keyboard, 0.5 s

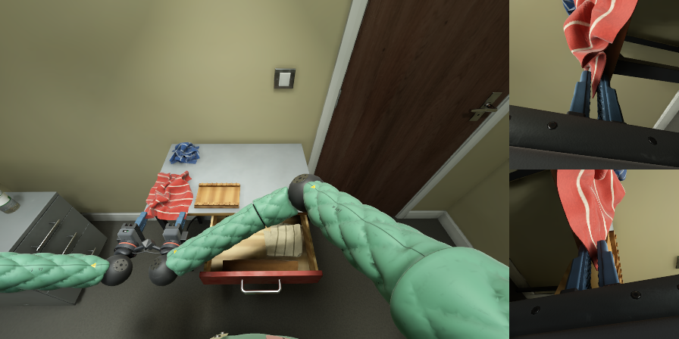R -275 713 428, 0 14 99, 0 -99 14, 10. L -423 713 428, 0 14 99, 0 99 -14, 10. Base. Head 0 46. Camera 1517, 0 72 69, 100 -1 0

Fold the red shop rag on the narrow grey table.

R> a1 z4 L> z2
